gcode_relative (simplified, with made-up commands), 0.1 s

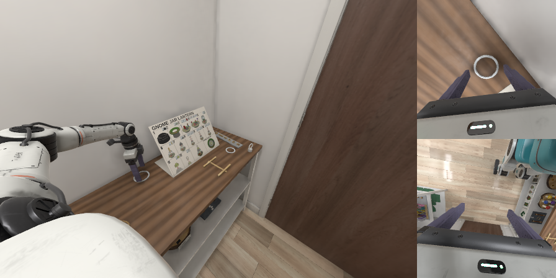R 295 -304 376, 0 0 -100, 0 100 0, 128. L 319 690 40, 0 0 -100, 59 81 0, 101. Base. Head 40 32. Camera 139 58 588, 65 55 -53, 64 -77 0

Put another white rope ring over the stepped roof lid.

T2 G91 G1 X-0.7 Y0.7 Z-6.0
